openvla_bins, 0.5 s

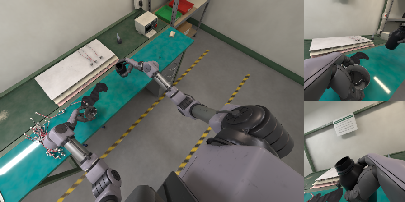R -213 -210 722, -81 47 34, -50 -87 0, 58, tips 15 9 124, 24 81 125, 5 83 125, -14 83 122, -36 83 110. L -393 80 692, 53 -3 85, 53 79 -31, 68, tips 15 -9 124, 25 -95 126, 5 -90 125, -12 -43 56, -28 -40 50. Base. Camera 740, 0 -36 -93

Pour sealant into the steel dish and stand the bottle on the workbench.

195 67 156 88 141 173 115 128 128 128 128 128 128 128 128 128 128 128 128 128 128 128 107 161 120 128 128 128 142 128 128 128 128 128 128 128 128 128 128 128 128 128 128 128 128 128 128
